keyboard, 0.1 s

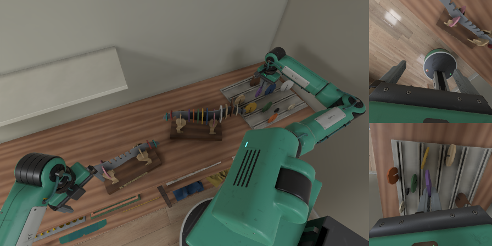R 413 813 770, 0 100 0, -66 0 75, 5. L -335 614 149, 1 100 0, 62 0 78, 110. Base. Camera 994, -3 83 55, 100 4 0

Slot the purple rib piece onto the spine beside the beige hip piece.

R> a22 r8 s7 q2 x5
